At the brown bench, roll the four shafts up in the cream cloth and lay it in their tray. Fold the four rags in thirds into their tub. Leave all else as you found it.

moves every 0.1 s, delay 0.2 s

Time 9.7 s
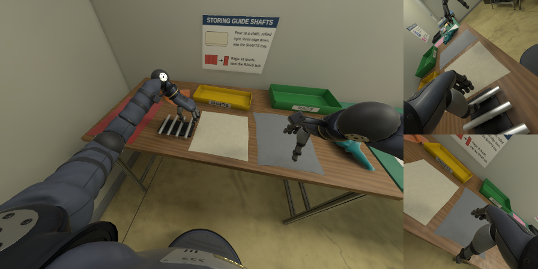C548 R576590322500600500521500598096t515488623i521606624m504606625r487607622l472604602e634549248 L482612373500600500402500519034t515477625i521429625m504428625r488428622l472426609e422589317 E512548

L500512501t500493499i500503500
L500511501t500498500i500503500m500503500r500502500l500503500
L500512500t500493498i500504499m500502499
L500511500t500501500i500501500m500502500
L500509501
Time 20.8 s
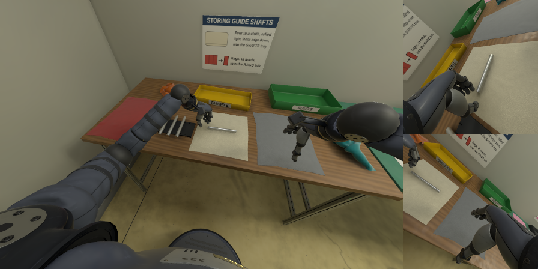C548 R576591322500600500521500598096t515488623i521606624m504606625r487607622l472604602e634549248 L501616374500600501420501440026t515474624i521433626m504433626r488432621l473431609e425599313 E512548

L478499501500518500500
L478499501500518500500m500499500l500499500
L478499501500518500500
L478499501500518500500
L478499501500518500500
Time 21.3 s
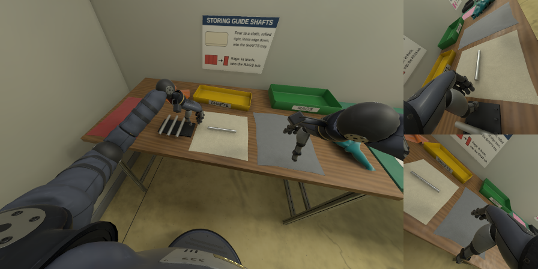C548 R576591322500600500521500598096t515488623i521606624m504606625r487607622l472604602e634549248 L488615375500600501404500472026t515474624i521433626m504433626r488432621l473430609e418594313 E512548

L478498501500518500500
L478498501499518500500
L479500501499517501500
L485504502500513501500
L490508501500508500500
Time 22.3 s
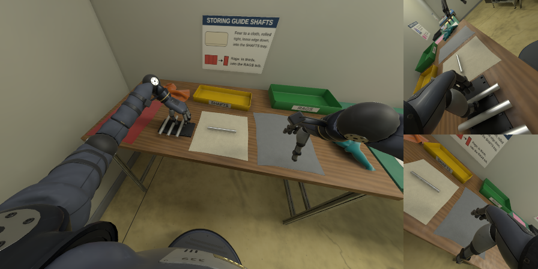C548 R576591322500600500521500598096t515488623i521606624m504606625r487607622l472604602e634549248 L471618376501600500402501519026t515474624i521433626m504432626r488432621l472430609e417590315 E512548

L500507500
L500507500
L500506500
L500504499
hold
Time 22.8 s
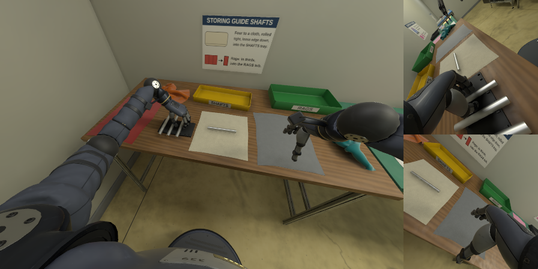C548 R576591322500600500521500598096t515488623i521606624m504606625r487607622l472604602e634549248 L471622376500600500402500520026t515474624i521433626m504432626r488432621l472430609e417590315 E512548

Li500499500
Lt500497500i500503500m500504500r500503500l500504500
Lt500493499i500505499m500503499
Lt501482495i500511497m500505498
Lt503473490i499515495m500507497
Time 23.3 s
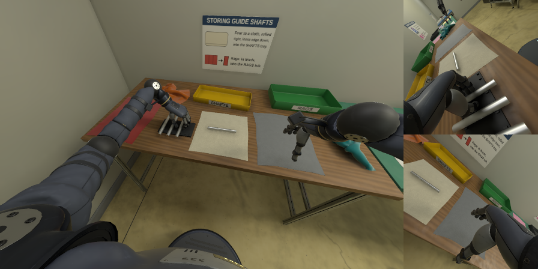C548 R576591322500600500521500598096t515488623i521606624m504606625r487607622l472604602e634549248 L471623376500600500402500520023t515472624i521434626m504434626r488434621l472432609e417591315 E512548

Lt502483494i499510497m500505499r500506500l500505500
L500500500t503478490i499516494m500507498
hold
Lt503477490i500518494m501508497r500504499l500503500
hold
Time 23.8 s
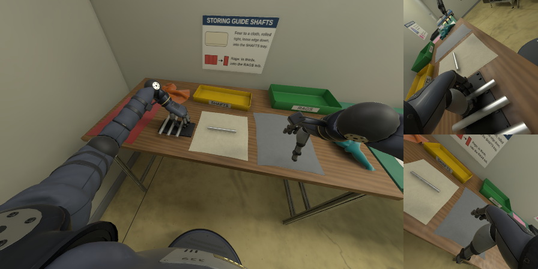C548 R576591322500600500521500598096t515488623i521606624m504606625r487607622l472604602e634549248 L471623376500600500402500520010t516463622i520438625m504438624r488438622l472438609e417591315 E512548

hold
Li499517493
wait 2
L500496500
L500491500
L500487500
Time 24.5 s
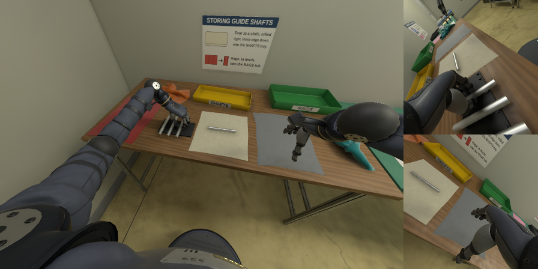C548 R576591322500600500521500598096t515488623i521606624m504606625r487607622l472604602e634549248 L471623376500600500402500520010t516464623i521439625m505439624r488439622l472440609e417591315 E512548

L500487500
L500487500
L501488500500499500500
L508492498500493499500
L516497496500486499500
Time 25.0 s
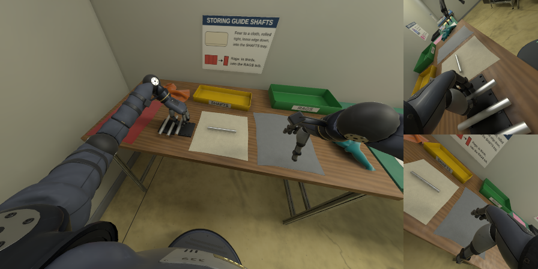C548 R576591322500600500521500598096t515488623i521606624m504606625r487607622l472604602e634549248 L471617376500600500402500519010t516464623i521439625m505439624r488440621l472440609e417588316 E512548

L521499495500483500500
L521499495500482500500
L521499494500482500500
L521500495500482500500
L521499495500483500500
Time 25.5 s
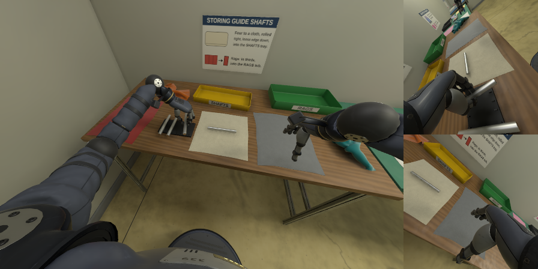C548 R576591322500600500521500598096t515488623i521606624m504606625r487607622l472604602e634549248 L479615374500600500400500496010t516464623i521439625m505439624r488440621l472440609e416592313 E512548

L521500495500483500500
L521499495500482500500
L521499495500482500500
L521499495500482499500
L520500495501482499500t501476489r500503499
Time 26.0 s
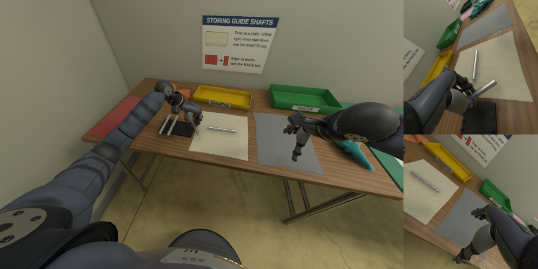C548 R576591322500600500521500598096t515488623i521606624m504606625r487607622l472604602e634549248 L491615371500600500408500461010t516464623i521439625m505439624r488440621l472440609e419597311 E512548

L520499495501482500500
L521499495500483500500
L521499495499483501500e515502503
L521500495500482501500
L521499495501482500500
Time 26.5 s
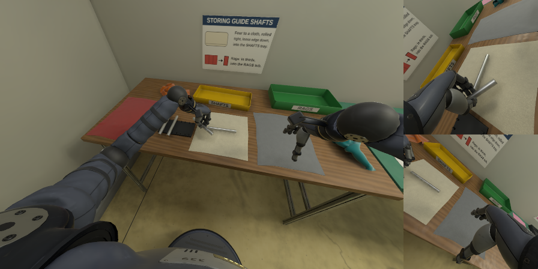C548 R576591322500600500521500598096t515488623i521606624m504606625r487607622l472604602e634549248 L502615369500600500426500433010t516464623i521439625m505439624r487440621l472440609e426600312 E512548

L521499495500483499500
L520499495500483500500
L520499495500482501500
L521499495500482500500
L520500495500483500500
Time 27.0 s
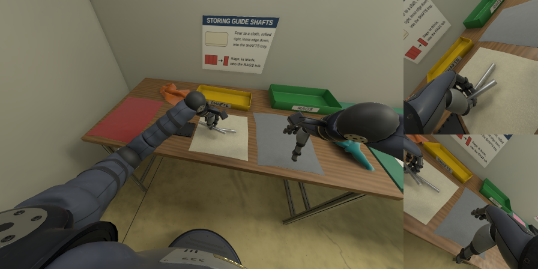C548 R576591322500600500521500598096t515488623i521606624m504606625r487607622l472604602e634549248 L513615366500600500451500413010t516464623i521439625m505439624r487440621l472440609e438602313 E512548

L516505496500487500500e517497503
L511510497500490501500t501477490i499517493r501504499e507494505
L508512498500492500500e506498502
L507512498500493500500e508503498
L505510499
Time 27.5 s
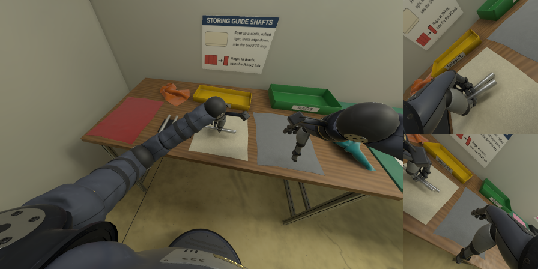C548 R576591322500600500521500598096t515488623i521606624m504606625r487607622l472604602e634549248 L522617364500600500475500403010t516464623i522439625m505439624r488440621l472440609e446601314 E512548

L502509499
L500509500500499500500
L499508500
L500505500
L500504499
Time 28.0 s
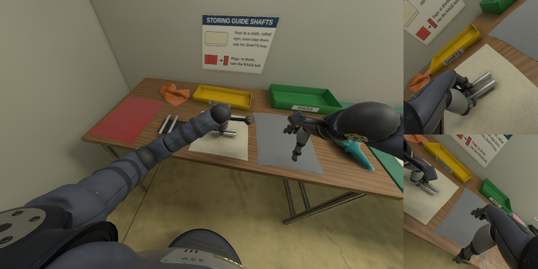C548 R576590322500600500521500598096t515488623i521606624m504606625r487607622l472604602e634549248 L524623364500600500481500402010t516464623i522440625m505439624r488440622l472440609e448603312 E512548

L500503499
L499504500t501478491m500506498
Lt500480492i498516494m500505498
Lt500485495i499512496m500503499r500502499
Lt500495499i500504499m500501500r500501500
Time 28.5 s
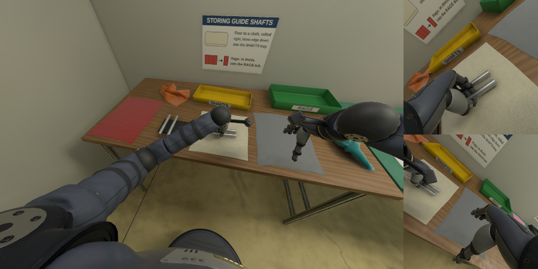C548 R576590322500600500521500598096t515488623i521606624m504606625r487607622l472604602e634549248 L524624364500600500480500402010t516464623i522440625m504439624r488441621l472440609e448604312 E512548

Lt500500499i501499500m500499500r500499500l500499500
Lt500501500i500498500m500498500r500498500l500498500
Li500499500r500498500
hold
Lt500501500i500498500m500498500r500497500l500497500
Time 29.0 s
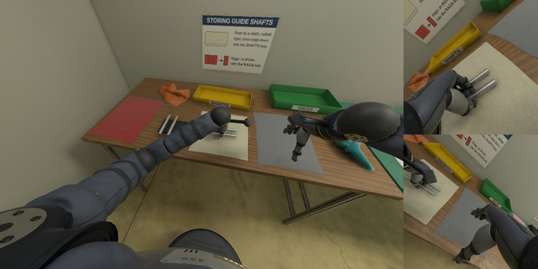C548 R576591322500600500521500598096t515488623i521606624m504606625r487607622l472604602e634549248 L524625364500600500480500402014t516467623i521437625m504438624r488439621l472439609e448604312 E512548

Lt500501499
Lt500502499i501497500m500499500
Lt500501500
hold
Li500499500
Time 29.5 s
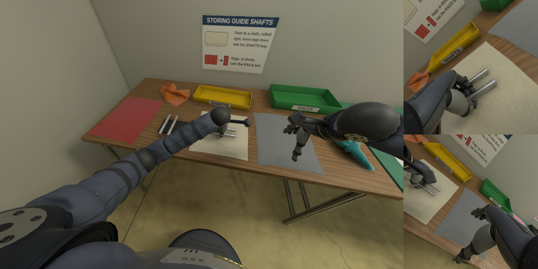C548 R576591322500600500521500598096t515488623i521606624m504606625r487607622l472604602e634549248 L524625364500600500480500402017t516468623i522436625m504436624r488436621l472436609e448604312 E512548

hold
hold
hold
Lt500501500r500498500l500497500
L500497500t500502501i499499500m500499501l500496500
